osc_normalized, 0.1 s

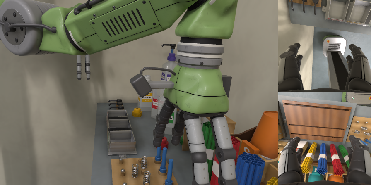R 467 -528 970, 0 0 -100, 0 100 0, 126, tips 18 -74 147, 18 74 147, -18 74 147, -18 -74 147. L 334 201 968, 0 0 -100, 0 -100 0, 126, tips 18 74 147, 18 -74 147, -18 -74 147, -18 74 147. Base. Camera 314 -779 1156, 27 92 -27, 96 -27 5

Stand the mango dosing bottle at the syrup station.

[0.001, -0.008, -0.005, 0.000, 0.000, 0.000, -1.00, 0.000, 0.000, 0.000, 0.000, 0.000, 0.000, 0.000, 0.000, 0.000, 0.000, 0.000, 0.000, 0.001, -0.008, 0.001, 0.000, 0.000, 0.000, -1.00, 0.000, 0.000, 0.000, 0.000, 0.000, 0.000, 0.000, 0.000, 0.000, 0.000, 0.000, 0.000, 0.000, 0.000, 0.000]
